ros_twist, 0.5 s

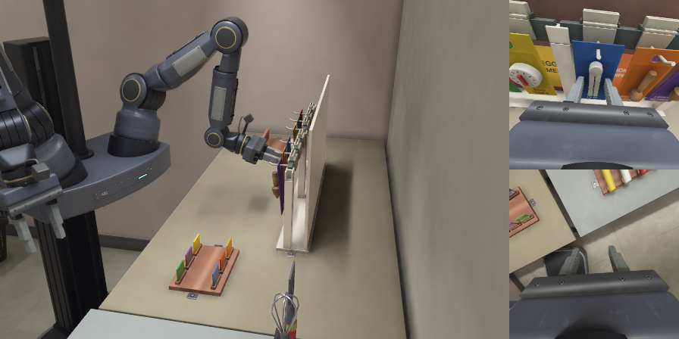R 366 -370 222, 25 0 -97, 1 -100 0, 54. L 476 372 165, 89 36 -29, 37 -93 0, 38. Base. Camera 1155 -794 717, -51 76 -40, 83 56 0

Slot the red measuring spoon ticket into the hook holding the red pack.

right_twist: {linear: {x: 0.000, y: 0.000, z: 0.000}, angular: {x: 0.00, y: 0.00, z: 0.00}}
right_gripper: {position: 0.054}
left_twist: {linear: {x: -0.024, y: -0.011, z: 0.009}, angular: {x: 0.00, y: 0.00, z: -0.01}}
left_gripper: {position: 0.039}
cmd_vel: {linear: {x: 0.000, y: 0.000}, angular: {z: 0.000}}
